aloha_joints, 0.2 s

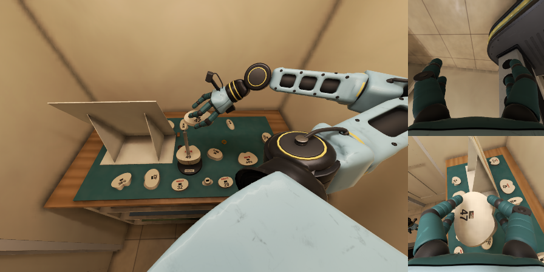R joints 72 123 -72 140 127 -39 60, 379 -303 1157, 60 51 -62, 58 -81 -10, 40, tips 19 -30 130, 19 27 130, -19 46 131, -19 -48 131. L joints -7 20 -83 23 -84 21 -61, -79 289 505, -42 -12 -90, 62 -76 -19, 112, tips 19 66 131, 19 -66 131, -19 -66 131, -19 66 131. Torso joints 783. Base. Head -46 50. Camera 103 -56 1479, 45 -46 -77, -72 -70 0
[-0.124, 0.347, -1.453, 0.398, -1.459, 0.364, -1.061, 1.00, 0.019, 0.066, 0.131, 0.019, -0.066, 0.131, -0.019, -0.066, 0.131, -0.019, 0.066, 0.131, 1.260, 2.153, -1.257, 2.446, 2.217, -0.677, 1.046, 0.36, 0.019, -0.030, 0.130, 0.019, 0.027, 0.130, -0.019, 0.046, 0.131, -0.019, -0.048, 0.131, 0.783, 0.000, 0.000, 0.000, -0.797, 0.880]

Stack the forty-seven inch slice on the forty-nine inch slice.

[-0.124, 0.347, -1.453, 0.398, -1.460, 0.363, -1.061, 1.00, 0.019, 0.066, 0.131, 0.019, -0.066, 0.131, -0.019, -0.066, 0.131, -0.019, 0.066, 0.131, 1.208, 1.971, -1.209, 2.433, 2.160, -0.667, 1.076, 0.36, 0.019, -0.030, 0.130, 0.019, 0.027, 0.130, -0.019, 0.034, 0.131, -0.019, -0.036, 0.131, 0.783, 0.000, 0.000, 0.000, -0.797, 0.880]
